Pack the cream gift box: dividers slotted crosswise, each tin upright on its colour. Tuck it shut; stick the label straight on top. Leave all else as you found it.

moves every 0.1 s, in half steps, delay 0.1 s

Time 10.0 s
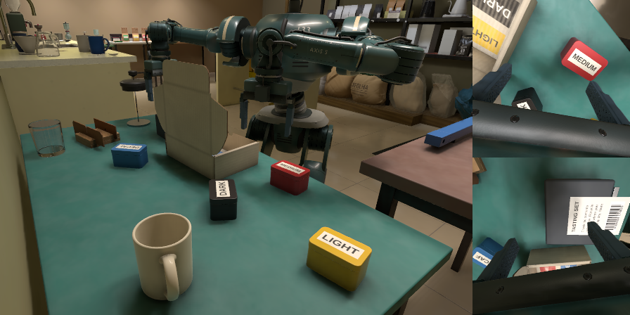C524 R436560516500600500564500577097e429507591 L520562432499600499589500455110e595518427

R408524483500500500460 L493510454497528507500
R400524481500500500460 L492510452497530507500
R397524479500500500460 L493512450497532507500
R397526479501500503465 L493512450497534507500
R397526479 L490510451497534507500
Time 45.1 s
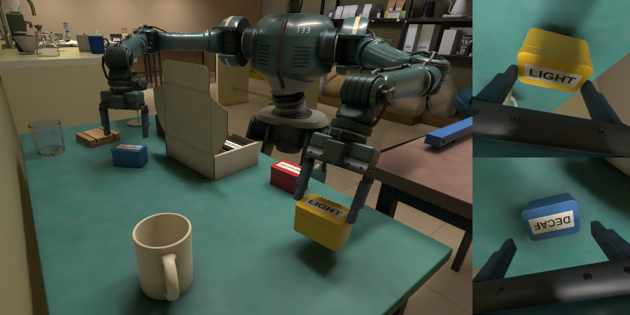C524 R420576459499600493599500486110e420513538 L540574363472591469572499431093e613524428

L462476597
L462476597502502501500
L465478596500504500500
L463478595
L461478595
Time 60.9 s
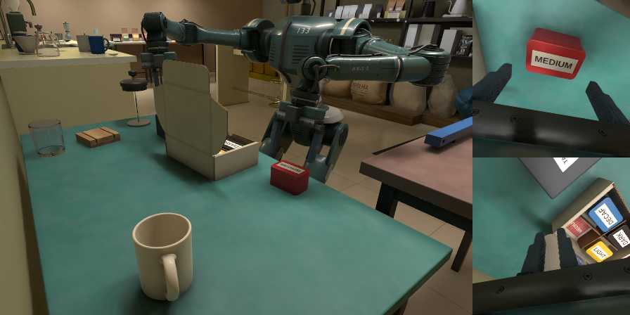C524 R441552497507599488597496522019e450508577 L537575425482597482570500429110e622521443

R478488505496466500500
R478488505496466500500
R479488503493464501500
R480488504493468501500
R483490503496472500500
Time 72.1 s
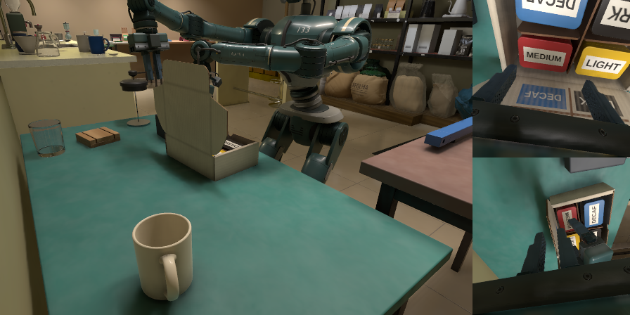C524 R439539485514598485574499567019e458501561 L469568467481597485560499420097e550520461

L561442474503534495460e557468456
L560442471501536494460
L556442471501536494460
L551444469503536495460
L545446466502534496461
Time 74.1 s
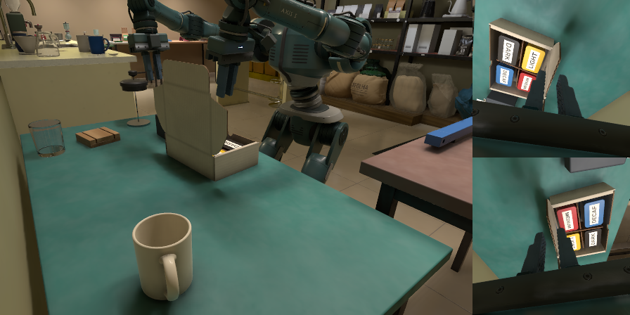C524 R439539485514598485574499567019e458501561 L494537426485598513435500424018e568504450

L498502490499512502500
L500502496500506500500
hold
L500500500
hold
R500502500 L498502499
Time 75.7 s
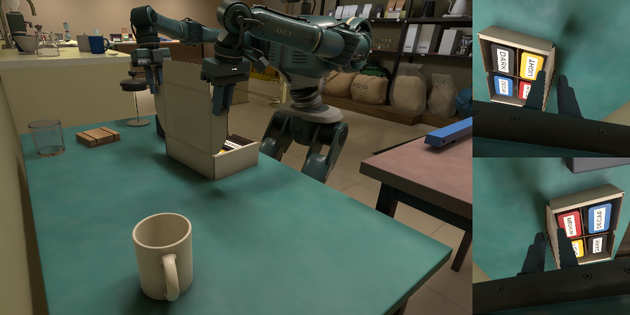C524 R440549484514598485575499566019e457507562 L492548426485598515429500430018e566510450

hold
R500500500500500500495 L500500500500500500496
R500500500500500500496
R500500500500500500497 L501500498500500500497
R500500500500500500497
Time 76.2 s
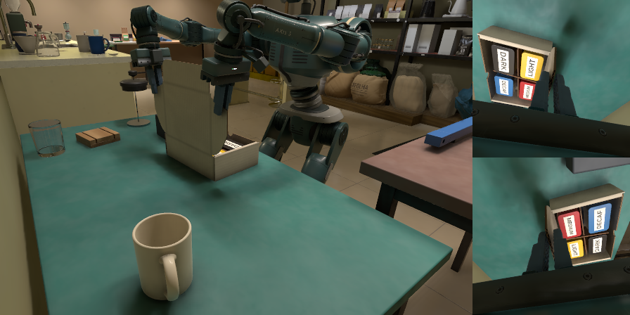C524 R440549484514598485575499566007e457507562 L492548426486598515429500430005e566510450

L500500500500500500497
R500500500500500500497
hold
L498500499500500500505
R502500501500500500505
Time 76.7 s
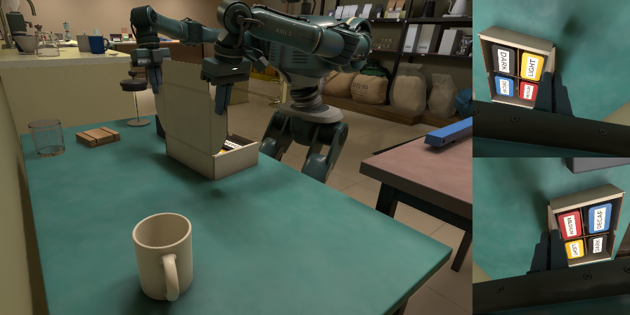C524 R440549484514598485575499566003e457507562 L492548426486598515428500430002e566510450

hold
L500500500
hold
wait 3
R502500501500504500500 L502500501499494502500
R504500502499508502500 L504500502499488502500
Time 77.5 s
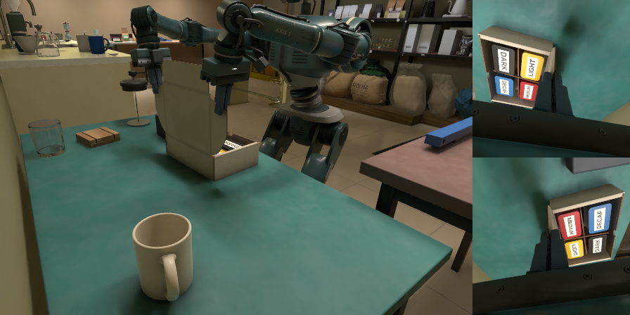C524 R440549484514598485575499566003e456507562 L492548426486598515428500430003e565510450

R506500505499516502500 L505500504499484502500e523496489
R508500506497522501500 L507500508498478504500
R512500508496526503500 L508500511498472504500
R514500509496532503500 L510502511498468504500
R516500508496534503500 L509502513498466504500
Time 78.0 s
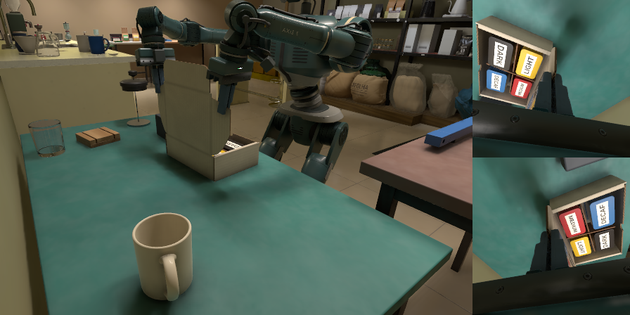C524 R442549486509598481585502553003e453507568 L494548428481598510442497419003e573511447

R514500507495534502500 L509502513500466504500
R514500507496534500500e491492522 L508502515500466504500
R515500505496534500500 L506502514500466504500
R515502505496534500500 L506502514500466504500
R516502503495534502500 L506502516500466504500
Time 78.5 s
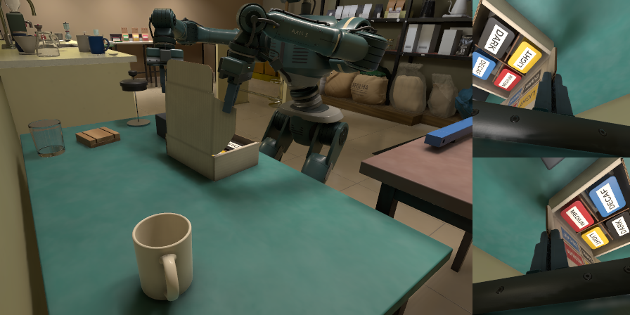C524 R446549488500597476597506522003e451506575 L496548431475597501471494405003e581513444

R516502503495534502500 L504502515499466506500
R517502502496534500500 L504504515499466506500
R517502502494534499500 L503504517502466505500
R515502501494534499500 L501504516502466505500
R516502499494534499500 L501504516501466507500e508494497
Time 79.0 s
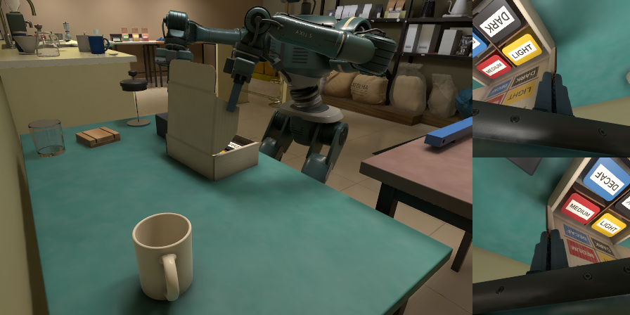C524 R450550489490596473599508489003e450506578 L497549435471595492504492400003e586514443

R516502499494534499500 L499504515501466507500e508494497
R514502498494532499500e503490495 L499504515501468507500e503502499
R515502496494532499500 L499504515501468507500
R515502496494534499500 L498504514501468507500
R515502496494534499500 L498504514501468507500
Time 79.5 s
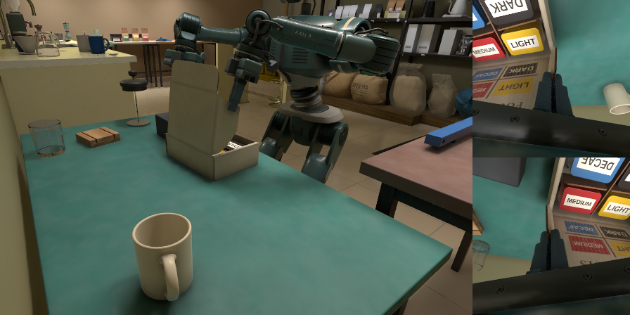C524 R454551489480594472590506458003e450505578 L498550440469593482536494407003e588514442

R513502495494532499500 L495504515503466508500
R513502495492532498500 L495504515503468508500
R513502495492532498500 L496504513501470507500
R512502494492530498500 L496504513501470507500
R512504499491520505500 L500506513497478510500
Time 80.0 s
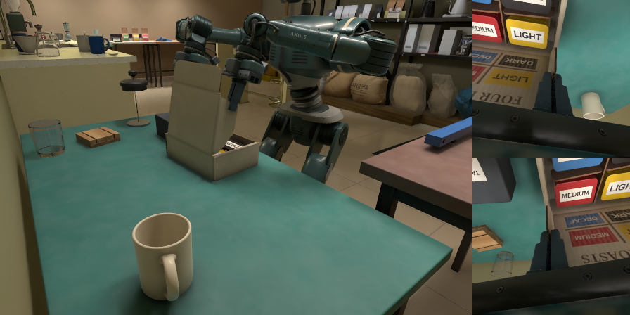C524 R458552488472592473572502431003e451505575 L497550443470592474563499423003e586515443

R513508504489510508500 L505510513494490513500
R517512510485504513500 L513514515488498516500
R519516516482500518500e494502517 L516520517482500518500
R520522518482498520500 L519524520482502520500
R522524519481498522500 L522526519481502522500e537518498
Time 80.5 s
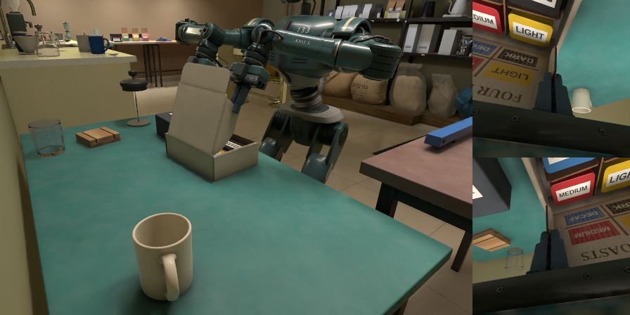C524 R462555490459584465564499423003e450506576 L500553447461584462572502430003e590518442

R520526518481498522500 L520530518481502522500
R519528516481498522500 L518532518479502521500
R517530515481500522500 L516534517480502519500
R518530513481500522500 L515534516482502520500
R514530511482498520500 L514534513482502518500
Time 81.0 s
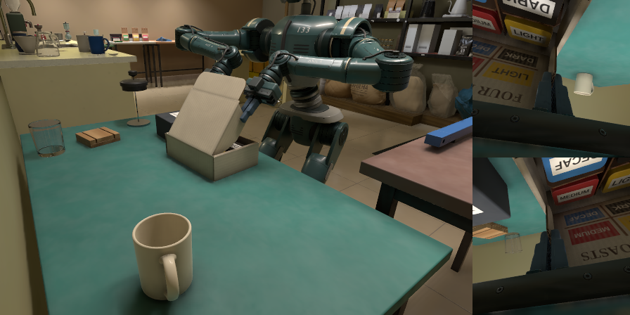C524 R467562495442564449565498424003e449513578 L505560452443563446570503429003e599526442

R512526508485498517500e506526487 L510530511484502515500
R509518504490498511500e505516489 L507522508489500510500
R505510503495498506500e503510495 L504516506496500505500
R504506500e502504496 L501510503497502501500
R503502499
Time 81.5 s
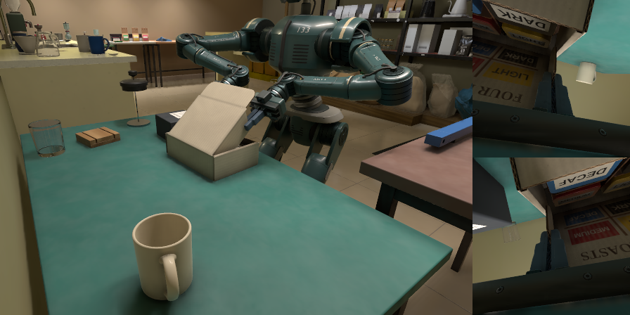C524 R470568498434547441566497425003e450519575 L507566454435546439570503428003e603534443

hold
hold
L499506502501500498511
hold
hold
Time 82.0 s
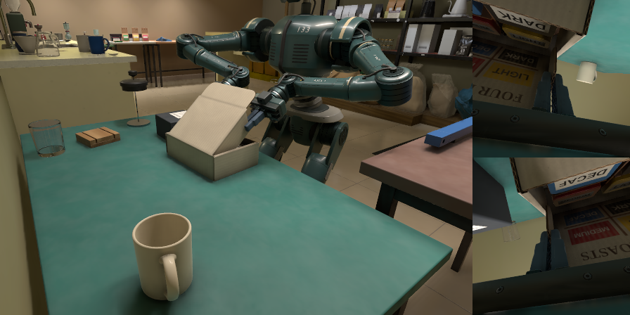C524 R470568498434547441566497425003e451519575 L507567455435545439569503428009e603534444

hold
L503500499
L508494506
L516486512501502498500
L531474506507508495500
L540466495511514490500
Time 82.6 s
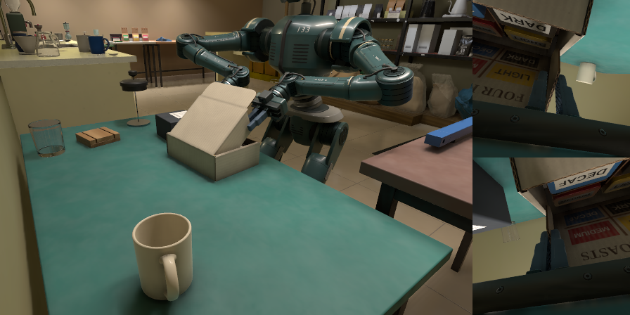C524 R470568498435547441566497425003e450519575 L509566456435547440569502428014e604533443

L543462481516520485500
R500502500500500500500 L540460473519524485500
L527462471520526485500
L511464472520526485500
R500504500499500502500 L486468473519528485500
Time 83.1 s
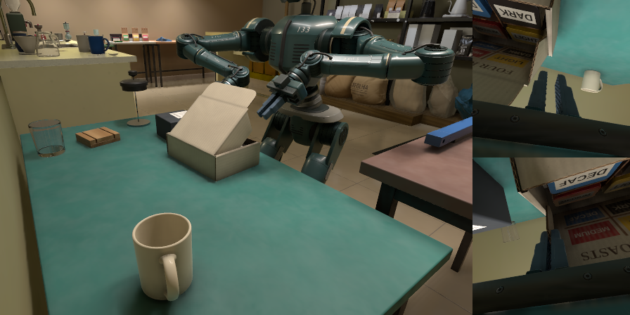C524 R470568498435547441566497425003e450519575 L520556451432563461554506416014e626519445

R500506500498500504500 L467472477518528486540
R502508501496500503500 L457478484519528487540e460478485
R502510501496500505500 L452482490519530487540
R502512501495500506500 L442494501518530486540
R502512501493500505500 L431506514518528486540
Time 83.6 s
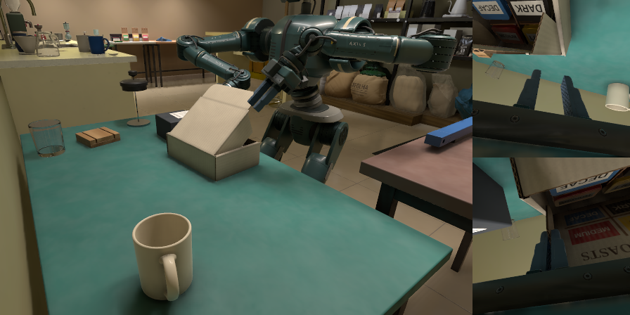C524 R471569498433543439566498425003e451521574 L511548445435575492532517407036e621513443

R502512501493500505500 L422522524518528486540
R502512501495500506500 L416536531516528485540
R502512501495500506500 L416546533515524487537
R502514501493500505500 L416552535515522487500e388516515
R503512499493500505500e504510491 L415554534513522486500e382518528
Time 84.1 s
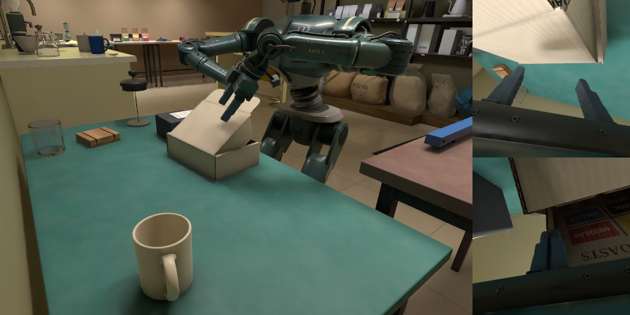C524 R471572499430534437566497425003e452525573 L489555452447582521510530405081e593516441

R503510499496500505500 L414550532513520486500
R501508498496500503500 L421548531512520488500
R500508500498500504500 L429546528510518489500
R500504500499500502500 L446540520508512493500
R500502500500500500511 L466538515505508494500
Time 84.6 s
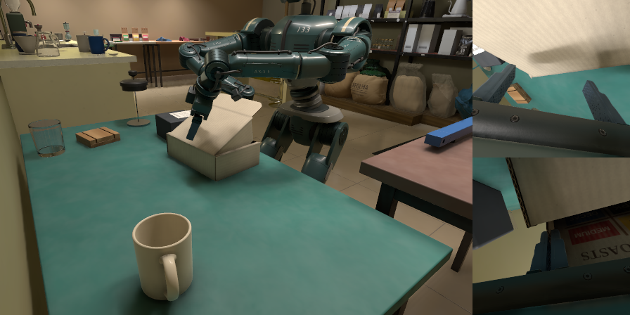C524 R472575499428527436566497425003e454528571 L467569461465584541495542409100e560522454

R501502498 L486532506502504496500
L496526503
L503518499
hold
R504498506
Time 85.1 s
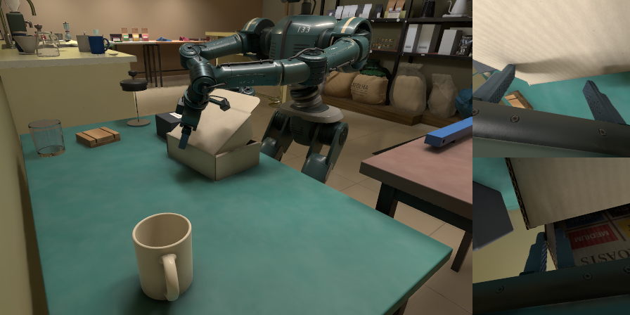C524 R472575499428527436566497425014e454528571 L463576464468583545492545411100e551525461

R512494512
R529488518504498495500
R546480520509498491500e506498487
R555474515516500485500e509490476
R559470506520500481540
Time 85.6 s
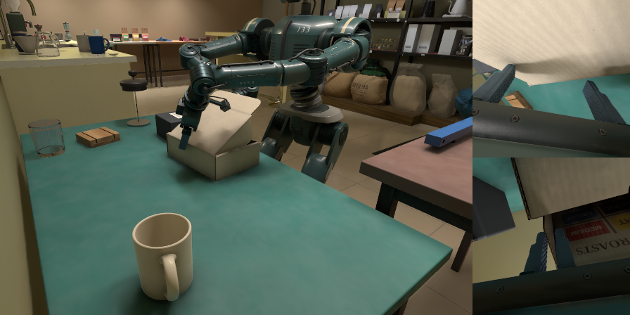C524 R478572503430532436567497426014e454528570 L463576464469583545492545411100e552526461

R562468501521498479540
R561468498524500478540
R558458486524500478532e523474453
R555446473520498481500e530438443
R550444466517498484500e530418448
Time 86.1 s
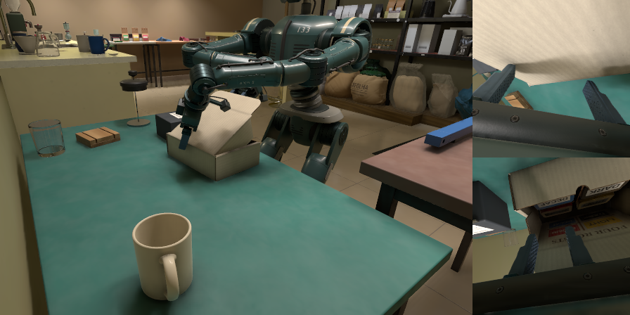C524 R495562502439557445567499426046e459525560 L463576464469583545492545411100e552526461

R541450466513500486500e528420460 Le501498498
R527464475509500491500e524440474
R517478484505500494500e510464489
R507490490e507480495
R499498497503500499500e500496500
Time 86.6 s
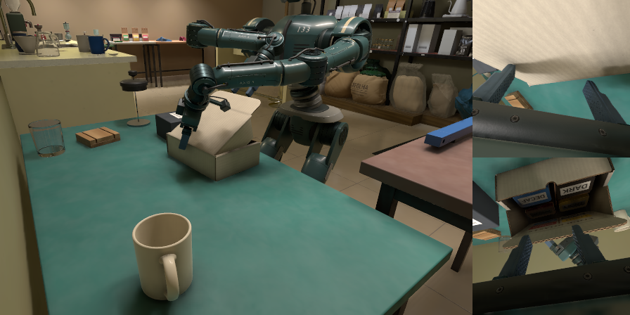C524 R505550495446569451567500426060e465507550 L463576464469583545492545411100e552525461

R498500499e500500500
R498502499500500500500
hold
R493500497
R484500492500498500500e492484512
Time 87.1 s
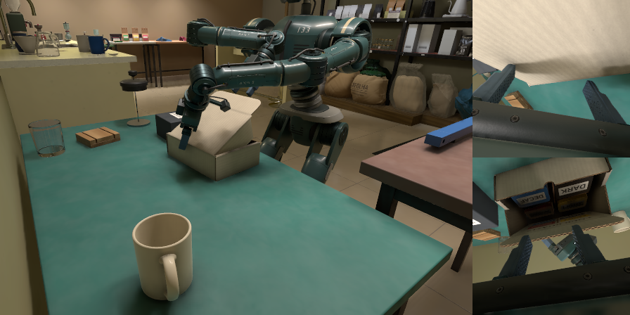C524 R505550494447570452567501426060e465507550 L463576464469583545492545411100e552525461

R483504490e492480512
R486512491e497484507 L499506497
R492518494
R495520496
R495528496
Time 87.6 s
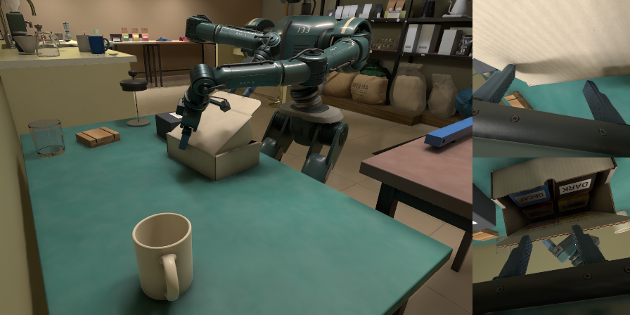C524 R502552493447570452568501427060e464503552 L463576464468584545492545411100e552526461

R494534495
R492538494
R494538495
R492540494
R489542490e498514499
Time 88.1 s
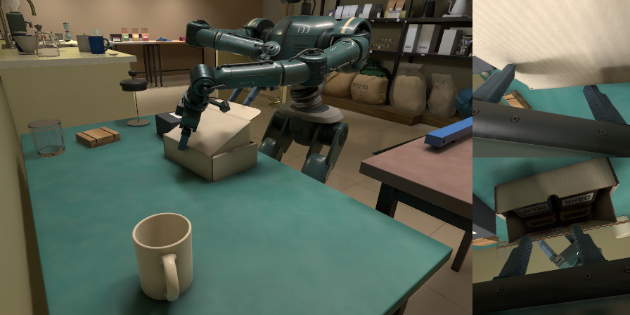C524 R503559493447570452568501427060e465508551 L462577464468584544492543410101e552526461

R484540488e500514500
R481538484
R476534480
R473528478
R472522475
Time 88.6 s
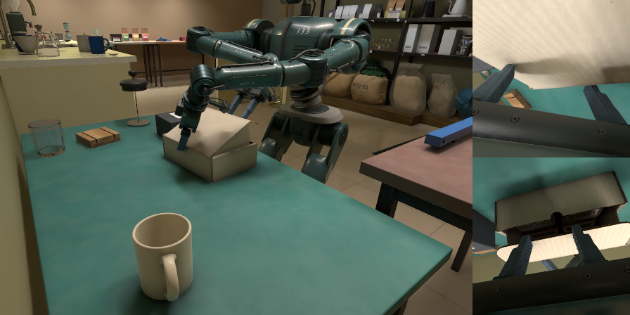C524 R501570491448571452568501427060e465513550 L462576463467583544492544411102e552526461

R474514476
R474506476
R472500475 L504506506
R473496478e494506508 L504506506499500497500
R476492480
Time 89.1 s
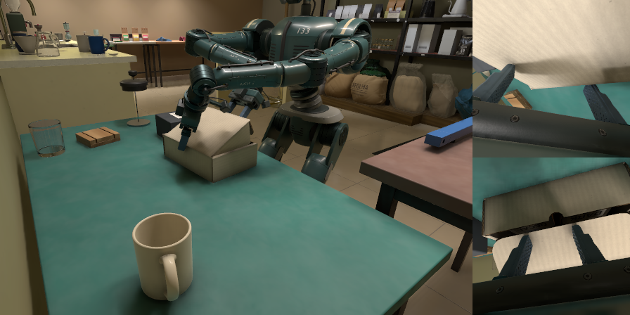C524 R495574486448571452568501427060e463515552 L462576463467583545492545411102e552526461

R486496489
hold
R495498496
hold
hold
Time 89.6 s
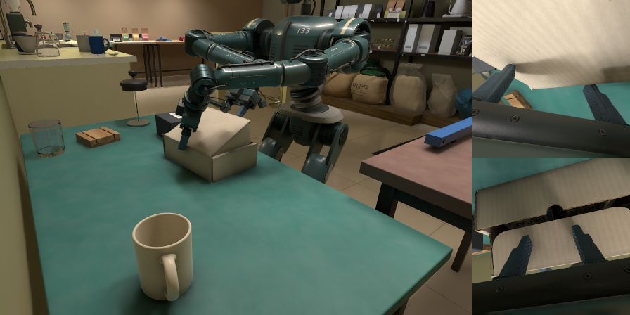C524 R492573483447570452568501427060e463515553 L463576463468583544492544411101e552526461

R495506493 L503508504
R493514492
R494518495 L502514505
R497518496 L502518505
R498518499 L502524505
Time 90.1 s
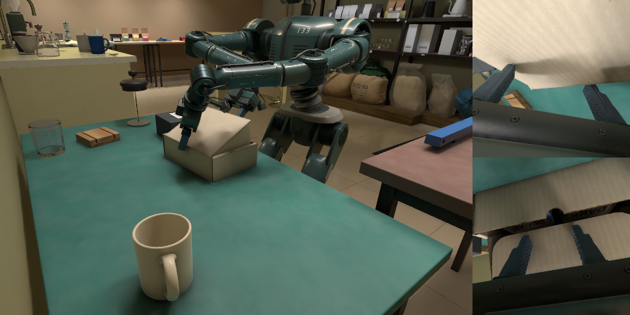C524 R492575483447570452568501427060e463517553 L463576463467583544492544411101e552526461

R498516499 L503526504
hold
hold
hold
R498500499 L503522504
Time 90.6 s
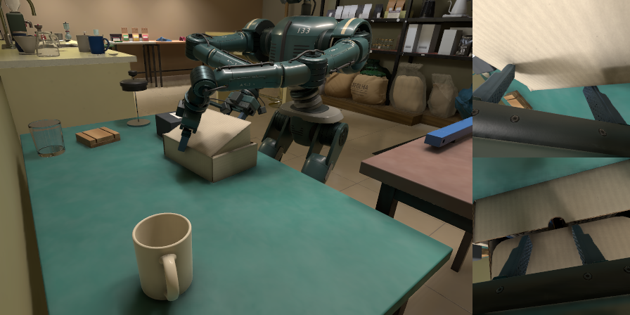C524 R492578483447570452568501427060e463519552 L462577464467583544491544411101e552526461

R500500500
R502500501 L503524504
R502500501 L503526504
R500500500
R500500500 L505524504
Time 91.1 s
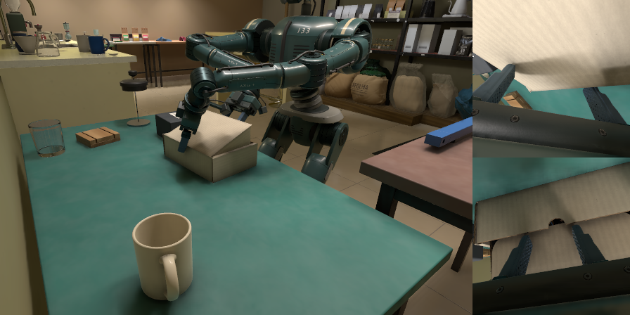C524 R493578484447570452568501427060e463519552 L462578464467584544491544411101e552527461

hold
hold
hold
R503498504 L505520504503498495500
R508496511
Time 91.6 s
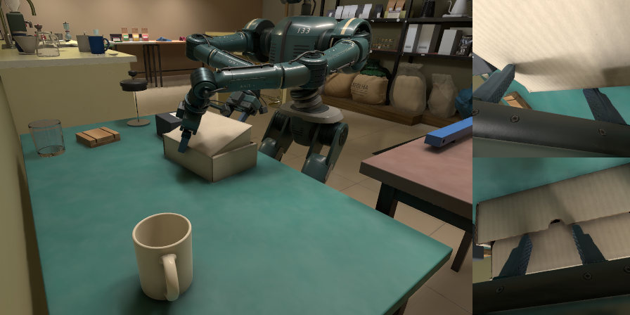C524 R494578484447570452568501427060e463519552 L462578464467584544491544410101e552527461

R510486525
R508476539e487480514 L503522504
R488462548 L503528504
R466454548500500500500 L503538504
R461456544 L503546504
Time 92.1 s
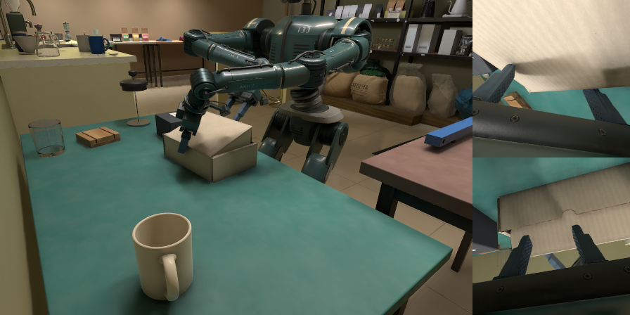C524 R493571494447569451568500427060e460515556 L462579464467583545491544411101e551527462

R467462537 L502546501
R477472524 L502540501
R487484514 L502534501
R493494505 L502528501
hold
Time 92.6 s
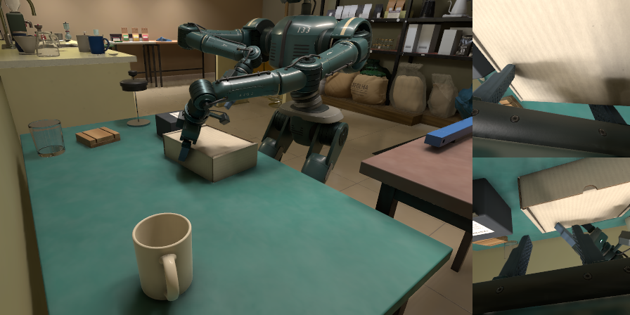C524 R487563502447570451568500427060e454510567 L462585464468583546491546411101e549530464

hold
hold
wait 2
R496504498
Re500494500
R496502498
